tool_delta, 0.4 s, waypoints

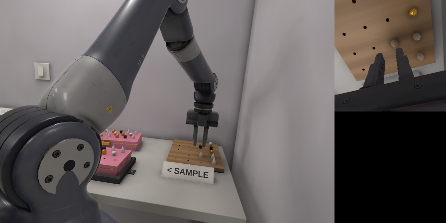R 136 241 660, 0 100 0, 99 0 -16, 22. Base. Camera 1174, 1 19 98, 100 -6 0

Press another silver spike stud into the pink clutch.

R506511514499501500500 B500500500
